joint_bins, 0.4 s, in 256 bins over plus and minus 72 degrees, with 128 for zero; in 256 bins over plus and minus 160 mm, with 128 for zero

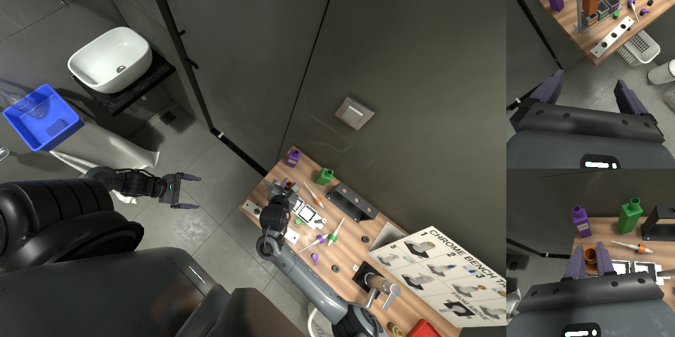R joints 28 15 -93 99 59 -62 -154, 429 48 1086, 76 16 -63, 21 -98 0, 24. L joints -65 20 33 131 -57 -5 -172, 166 292 1103, 47 -52 -71, -76 -65 -3, 94. Torso joints 711. Base. Camera 200 34 1815, 24 21 -95, 66 -76 0

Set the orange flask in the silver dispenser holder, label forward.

127 129 128 127 125 131 131 45 128 128 128 128 128 128 128 255 128 128 128 128
